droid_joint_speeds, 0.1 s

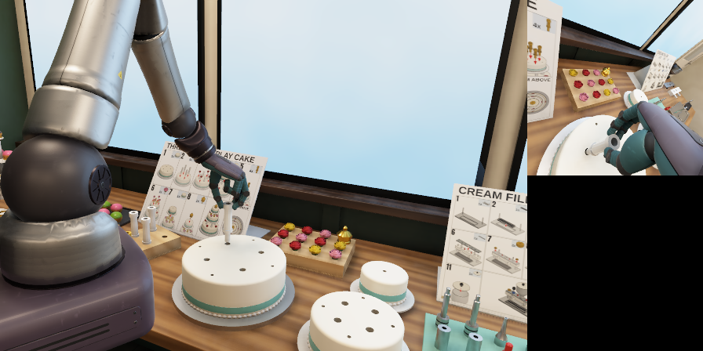R joints -46 35 -1 106 -58 41 116, 469 267 1008, 0 0 -100, 91 -43 0, 16, tips 15 31 124, 23 61 125, 6 63 125, -10 42 56, -22 42 51. Torso joints 783. Base. Camera -14 -501 1343, 59 76 -28, 80 -60 4

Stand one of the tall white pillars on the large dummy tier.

[-0.05, 0.20, -0.08, -0.02, -0.12, -0.13, 0.20, 0.98, 0.000, 0.000, 0.000, 0.000, 0.000, 0.000, 0.000, 0.000, 0.000, 0.000, 0.000, 0.000, 0.000, 0.000, 0.000, 0.000, 0.000, 0.000, 0.00]
